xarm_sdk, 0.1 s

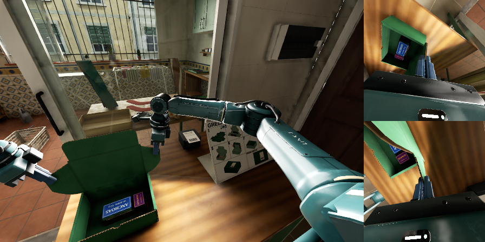R 530 -85 208, 4 19 -98, 97 -24 -1, 2. L 526 258 208, 9 -32 -94, 95 30 -2, 2. Base. Camera 113 -33 581, 81 -33 -50, -37 -93 0
right.set_servo_cartesian([530.2, -85.4, 207.7, -179.6, -11.2, 76.2])
right.set_gripper_position(15)
left.set_servo_cartesian([526.0, 258.0, 208.2, -179.1, 19.5, 107.7])
left.set_gripper_position(13)
base.move(0.0, 0.0, 0.0)

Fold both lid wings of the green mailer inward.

right.set_servo_cartesian([535.1, -106.2, 207.2, -181.3, -12.0, 53.8])
right.set_gripper_position(0)
left.set_servo_cartesian([529.0, 214.8, 206.9, -179.7, 20.0, 129.8])
left.set_gripper_position(1)
base.move(0.1, -0.1, 0.0)
